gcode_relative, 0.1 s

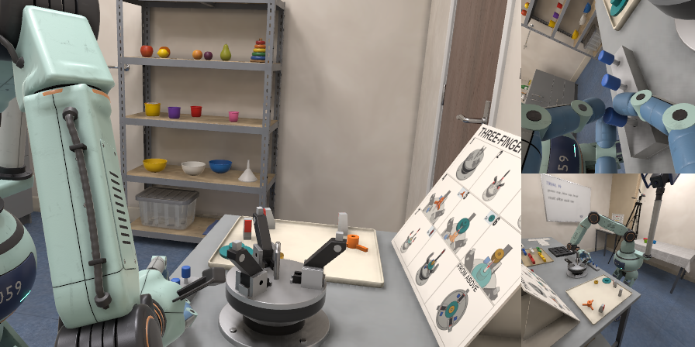R 357 -84 50, -21 94 -28, 7 -27 -96, 10, tips 0 -12 144, 14 5 146, -12 4 146. Base. Camera 595 -646 372, -18 95 -24, 98 20 4

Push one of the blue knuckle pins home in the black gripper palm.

G91 G1 X0.0 Y0.0 Z1.5 A0.0 B0.0 C0.0 S0.0
